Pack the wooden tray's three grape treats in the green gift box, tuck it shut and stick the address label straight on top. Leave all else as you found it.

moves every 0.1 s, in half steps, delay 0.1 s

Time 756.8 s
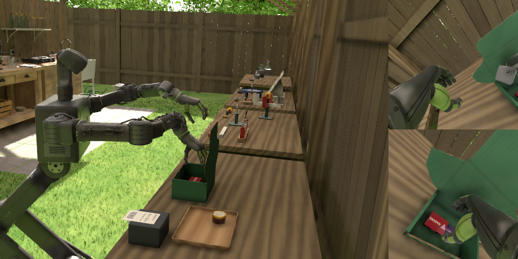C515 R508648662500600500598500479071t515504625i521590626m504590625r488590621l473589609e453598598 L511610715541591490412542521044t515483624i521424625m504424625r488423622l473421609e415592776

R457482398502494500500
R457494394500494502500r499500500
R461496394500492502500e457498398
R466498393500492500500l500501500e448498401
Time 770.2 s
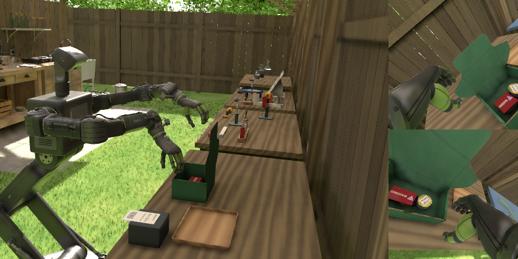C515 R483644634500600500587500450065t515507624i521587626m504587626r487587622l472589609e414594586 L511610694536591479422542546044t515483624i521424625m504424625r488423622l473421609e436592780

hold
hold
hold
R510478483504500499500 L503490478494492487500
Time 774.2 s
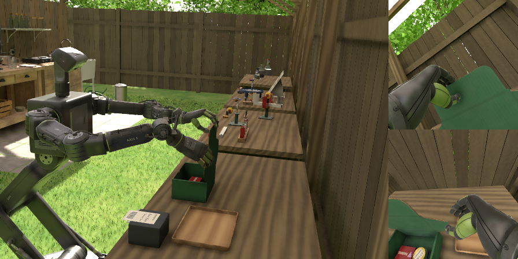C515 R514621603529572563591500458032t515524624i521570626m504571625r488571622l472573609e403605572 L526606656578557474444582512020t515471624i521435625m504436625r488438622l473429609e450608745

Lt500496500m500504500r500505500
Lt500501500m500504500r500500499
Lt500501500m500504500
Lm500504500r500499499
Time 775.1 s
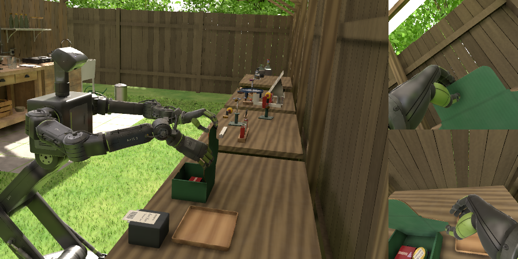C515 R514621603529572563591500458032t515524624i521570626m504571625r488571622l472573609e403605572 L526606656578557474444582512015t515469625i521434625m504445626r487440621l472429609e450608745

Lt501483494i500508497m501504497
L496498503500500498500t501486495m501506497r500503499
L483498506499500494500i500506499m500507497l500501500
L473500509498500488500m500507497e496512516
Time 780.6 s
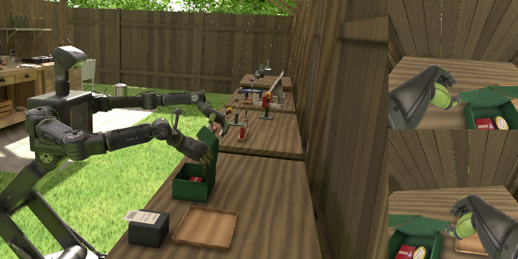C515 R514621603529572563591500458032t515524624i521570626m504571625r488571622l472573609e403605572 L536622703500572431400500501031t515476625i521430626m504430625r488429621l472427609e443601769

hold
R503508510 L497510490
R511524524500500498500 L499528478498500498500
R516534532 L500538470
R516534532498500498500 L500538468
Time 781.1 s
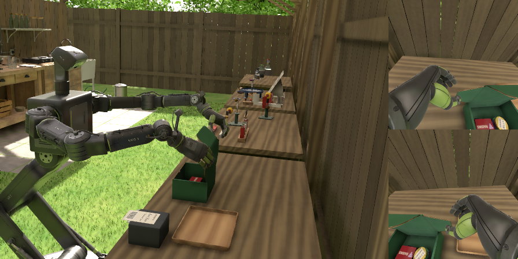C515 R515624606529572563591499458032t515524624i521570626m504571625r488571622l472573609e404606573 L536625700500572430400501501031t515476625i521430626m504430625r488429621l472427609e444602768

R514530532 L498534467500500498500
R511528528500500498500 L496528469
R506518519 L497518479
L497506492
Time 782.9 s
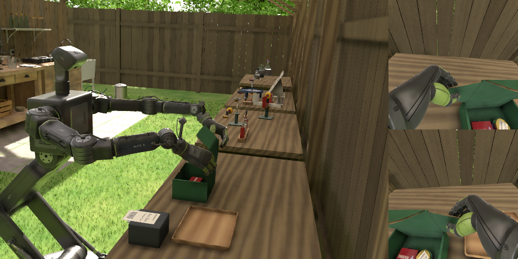C515 R519632613530572563591498459017t516531624i521561626m504564625r488563622l472565609e407610577 L537634693501572430400502501014t515467625i521439626m504438626r488435621l472435610e445607764

Rt499504500i500494500m500496501r500495500l501495500 Lt500495500i500507500m500506500r500504500l500506500
Rt499505500i500494500m500495500r500495500l500495500 Lt500495500i500507500m500506500r500504500l501506500
Rt500505500i500494500m500494500r500495500l500495500 Lt500494499i500506499m500506499r500504500l501506500
Rt500505500m500494500r500495500l500495500 Lt500497499i500503499m500501499r500508500l500508500
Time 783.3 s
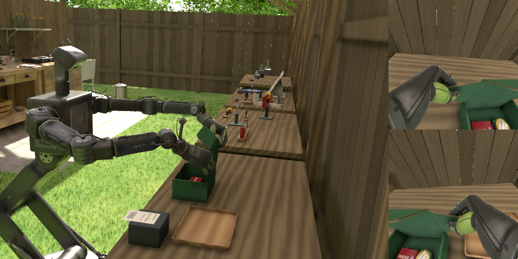C515 R519632613530572563591498459006t515536625i521554626m504559626r488557622l472558609e407610577 L537634693501572430400502501002t515463625i521447626m504445626r488440621l472443610e445607764

Rt500500499m500494500r500499500l500495500 Lt500493497i499503498m500502498r500511500
Rt500502499i500497499r500498499l500496500 Lt501488495i499505497m500502498
Rt501507498i499494498m500499499r500498499l500494500 Lt501485495i499506498m500503499r500502499
Rt501513496i499493497m500499498 Lr500503499
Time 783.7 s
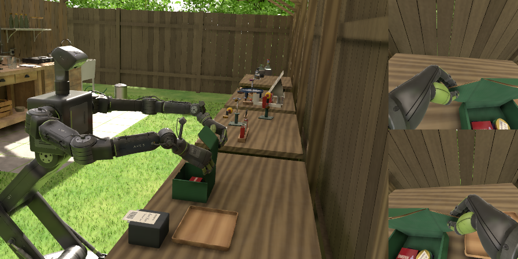C515 R519632613530572563591498459001t515536624i521551626m504553626r487555622l472553609e407610577 L537634693501572430400502501000t515463624i521449625m504446624r487447623l472449610e445607764

Rt502515495i499492497m500499498
Rr501498499 Lr500503499
R496498499500502500500t501513496i499491497m500498499r501497499 L494498499500496500500t501487495r501504498
R494498501500506502500 L490498501500494502500
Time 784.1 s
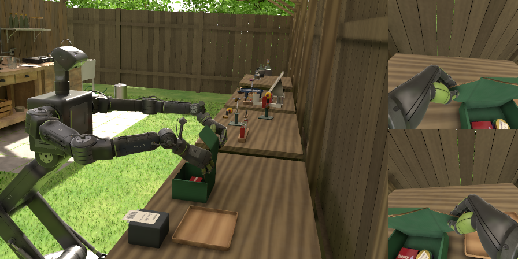C515 R519632613530572563591498458000t515539624i521551626m504554625r488555622l472549609e407610577 L537634692501572430400502501000t515462625i520448625m504446625r487446623l472450610e445607764

R488498502500510502500 L484498502500490502500m500502498
R479498505500514500500 L479498503500486498500e491482525
R473500509500518498500e479494477 L471500502500482498500
R468500514501522496500 L466500502498478498500
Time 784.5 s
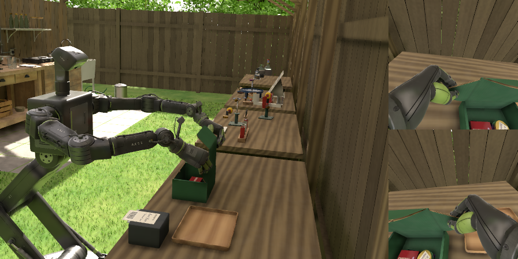C515 R517632614535572560587498451000t515538624i521550626m504554625r488555622l472549609e405609575 L534634693507572431400503492000t515462624i520449625m504446624r487446622l472450610e444604768

R467500518501526496500 L462502497498474498500
R466502526500530498500 L459502491498470500500
R470502532500532498500 L458504484498468500500
R471502539501532496500 L458502480496468498500
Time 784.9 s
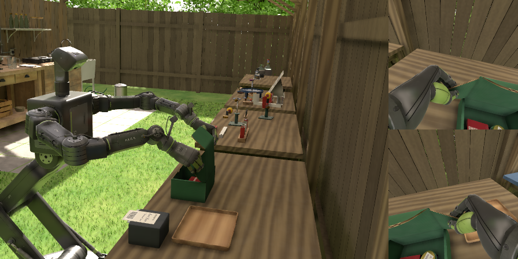C515 R510633617548571551575496434000t514538624i521551626m504554625r488555622l472549609e401609571 L527634693522571433404504472000t515461624i520448626m504446624r487446622l472450610e440602775

R476502543502532498500 L461502475496466499500
R482502546502532498500 L466502469496466501500
R488502549502532498500e537506541 L470502464498468500500t501489496i500507497m501501500
R490504549502532498500e542504550 L471504462498468500500
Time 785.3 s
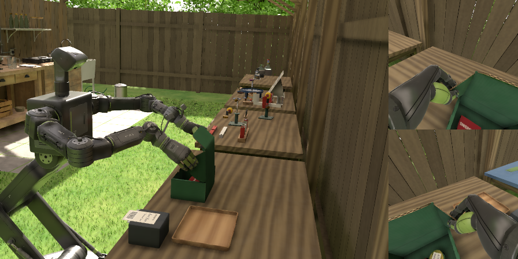C515 R506633623561569538556496417000t516538625i521553626m504552624r488552621l472549609e404612574 L520635689539569439414504449000t516460624i520446626m504447624r488450621l472450610e442605773

R496502548502530498500e543502554 L477504461498468500500
R500502548502528500500 L481502459498470500500t499490497m500501500e525502435
R500504544502522500500t498512496 L485504464498476500500e520500442
R499506540500516498500 L486506468496484498500t496491497
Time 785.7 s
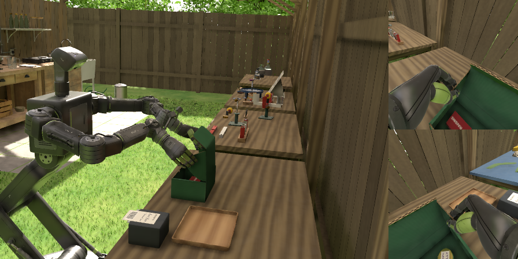C515 R506633630570568523535496406000t518539624i521556627m504552624r488552621l472549609e412612584 L517635682554568450429505430001t518460624i521442627m504447624r488450621l472450610e446606762

R494512533499506492500 L481512475497492494500
R486518528500498488500t496510496i499485495 L476518483495500489500
R481524524498494486500 L473524488496504485500
R477528521498494484500 L474528495496504485500
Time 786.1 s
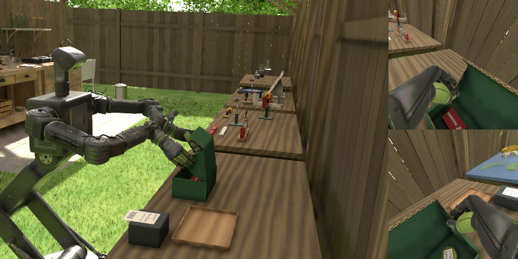C515 R504635633577562516527492404001t518539624i521557627m504552624r488552621l472549609e415614590 L514637680563562453435508424004t517461624i521438628m504446625r488450621l472450610e448608756

R478532517496494483500 L474532499496504483500e491546511
R478534515496494483500 L476534499494506483500e484564514
R482534512496492485500e483540494 L482532502496508485500e484556516
R487532506496490487500e479544491 L486530502498508488500t498491497i499517495e484542518
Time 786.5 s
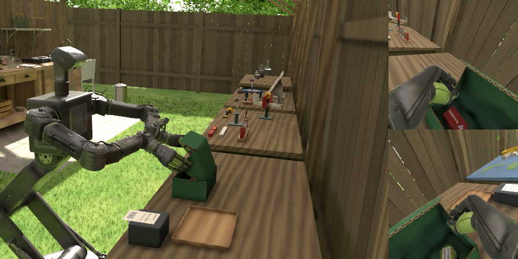C515 R499640634585551515526485404001t517538624i522557627m504552624r488552621l472549609e413620588 L509642681570551450436515425003t515461624i521438628m504447624r488450621l472450610e446617759

R490530503495488491500e477538487 L489528505500510488500e484534518
R490528501495488493500e478530485 L491524505501512490500e483530522
R492526499495488495500e478526485 L493520505501512492500e485526520
R494520497496490498500e479522487 L496516503501510494500e486520516
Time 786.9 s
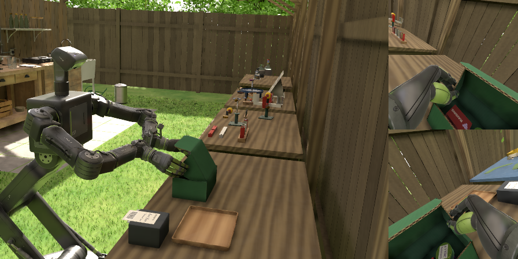C515 R497644634588544518529479407002t516537624i522557627m504552624r488552621l472549609e408628585 L507646683572544447434521428004t515462624i522438628m504447624r488450621l472450610e442624763

R496516498498492500500e485516490 L498512500502508498500e491514511
Rt496512497
R498510498
hold
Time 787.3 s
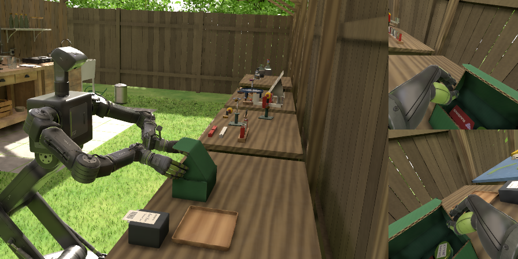C515 R496645634589542520531477408004t516536625i522557627m504552624r488552621l472549609e406631584 L507648685572542445432523430003t514461624i522439628m504447624r488450621l472450610e440627766

Lt500492497i499515495
L499502492t500496499i499507498m500501500
L499498492t500501500i500499500m500499500e496510499
L497494494t500502500i500497500m500497500r500497500l500497500e494514499
L494490497t500504500i500496500m500495500r500495500l500495500e496508501
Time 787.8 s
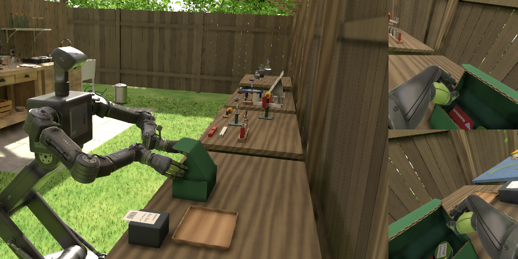C515 R496645634589542520531477408004t516536625i522557627m504552624r488552621l472549609e406631584 L507648684571543444432523430006t514463625i522437628m504447624r488450621l472450610e440628766

L479486503t500512500i500486499m500487501r500486500l500483500e493508507
L456486510t501526499i499478497m500476501r500476501l500473500e490504517
L451482522506506503500t501529500i499471494m500472501r500471501l500472501e489484535
L459474535515512508500t500521500i499481497m500478500r500479501l500476499e485468553
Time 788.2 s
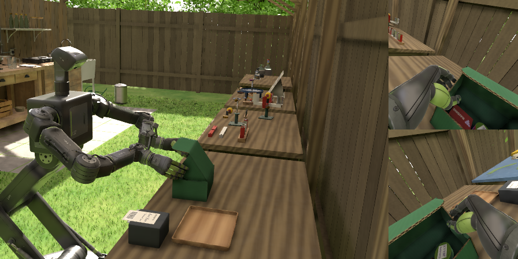C515 R496645633589542520531477408002t515537625i522557627m504552624r488552621l472549609e406631584 L500645685570544444431523431041t515480625i521420626m504429625r488431622l472428610e438629768

L484462546526520516500t500510500i500494500m500487500r500485500l501487498e481444566
L512456550533528522500i500503502l501494498e479422570
L526452548535532525500
L527450544537532523500i500503501
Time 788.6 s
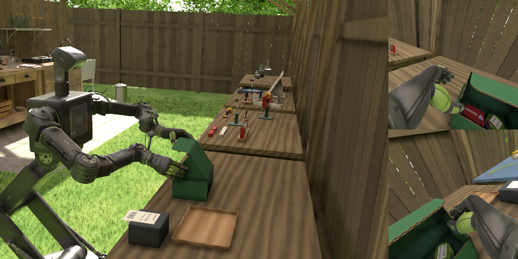C515 R496646634589542520532477408002t515537625i522557627m504552624r488552621l472549609e406631584 L499638695554563444418525449070t515495624i521409625m504411626r488412622l472410609e434618781

L525446527537532523500l500499500
L521442509537530523500
L516440484537532523500
L513438463537532525500
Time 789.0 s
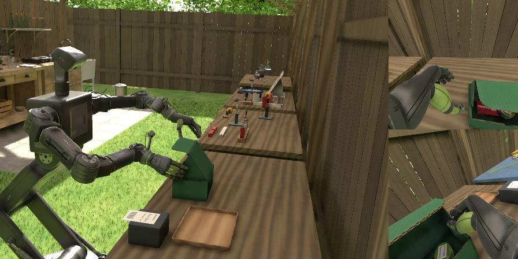C515 R496646634589542520532477408002t515537625i522557627m504552624r488552621l472549609e406631583 L503627700529584454405519475070t515496624i521411626m504411626r488411622l472408608e433604786

L511440449537532525500
L508446435537532523500
L502470420535530523500e542446393
L498494403534530520500
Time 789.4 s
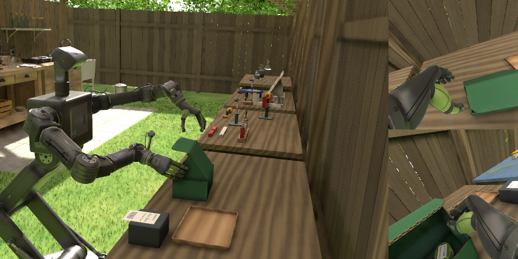C515 R496646634588542520532477408002t515537625i522557627m504552624r488552621l472549609e406631584 L505616689504597475400504502070t515496624i521411626m504411626r488411622l472409608e442591771

L499514399530526518500
L497526401528522516500
L497526413523518513500
L497522431517514510500
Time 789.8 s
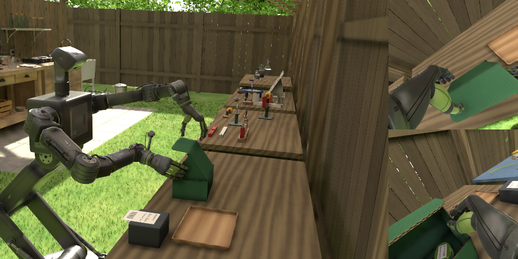C515 R496646634588542520532478408002t515537625i522557627m504552624r488552621l472549609e406631584 L504620669487599498403487519070t515496624i521411626m504411626r488411622l472409608e449585743

L497514461509510505500
L498504486
hold
hold
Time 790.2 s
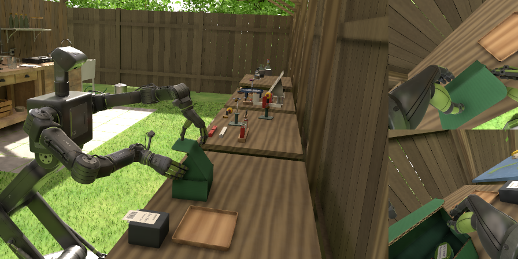C515 R496646634588542520532478408002t515537625i522557627m504552624r488552621l472549609e406631584 L504623662483598505405482524070t515496624i521411626m504411626r488411622l472409608e449585730

hold
Rt499511496i498484494 L490514503500490500500
L483530506500482500500
L485536504500486502500e503512506
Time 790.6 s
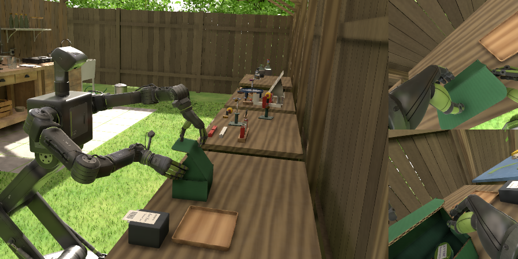C515 R496646633588542520532478408002t515537625i522556627m504552624r488552621l472549609e406631583 L503625662483598504404482520070t515496624i521411626m504411626r488411622l472409608e449586730

L492530503e501508506
L496528501500498500500
L496526501
L498518502
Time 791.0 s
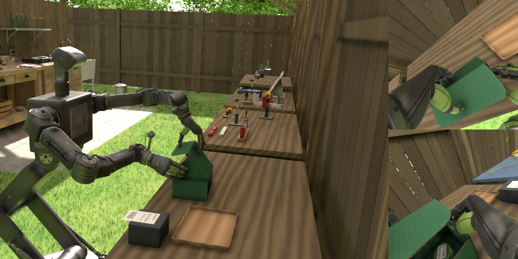C515 R496646633588542520532478408002t515536625i522555627m504552624r488552621l472549609e406631583 L502631662482598503403482515070t515496624i521411626m504411626r488411622l472409608e450588732

L498508502
Lt501496500m500501500r500504500l500504501
Lt501491500i500502500m500502500
Rt500510497i498488496
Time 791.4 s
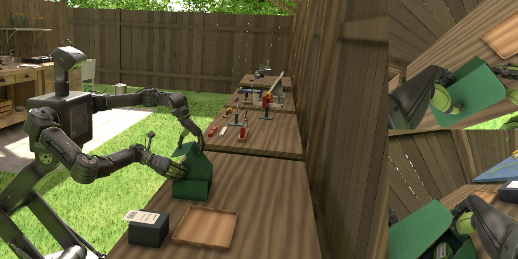C515 R496647633588543520532478408003t515536625i522555627m504552624r488552621l472549609e406631584 L502633662483598502403482515070t515496624i521411626m504410625r488413622l472411609e450589732

Rt500503499i499496499
R494500501t500499500i500501500m500501500r500501500l500501500 Lt500495500
R473498505t500497500i501504500m500504500r500504500l500504500 Lt500496500
R451498508t500495500i500505500m500506500r500506500l500505500e477526489 Li500503500m500504500r500503500l500503500
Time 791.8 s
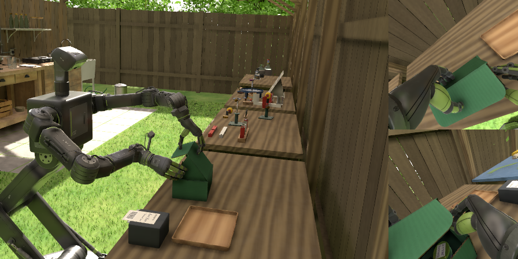C515 R495647634588543521533478408005t515535625i522557627m504552624r488553621l472549609e405631583 L502633662482598503403482515066t515492624i521411626m504411625r488415622l472413609e450589733

R434494497t500486500i500517498m500515501r500515500l500518501e466528480 Lt500497500i500502500m500503500
R430492481t500490499i499516498m500514501r500513501l500519500 Lt500498500i500501500m500502500
R437488454t500494499i499508498r500511501 Lt500499500
R450488433l501507499e441482438
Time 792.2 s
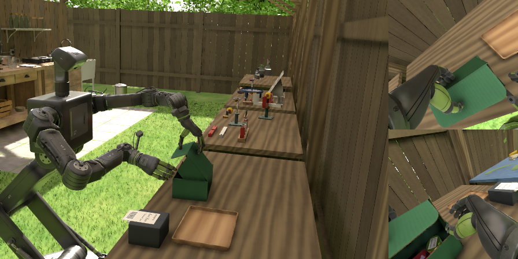C515 R482646631587544521533478408031t515524624i522572626m504567625r488567621l472567610e399635579 L502633662482598503403482515065t515492624i521412626m504412625r488416622l472416610e450589733

R462488433i499497500l500503500e443476442 Lt499499500i500499500
R472490450e455480458
R483494474
Ri500499500 Lt500499500i500501500
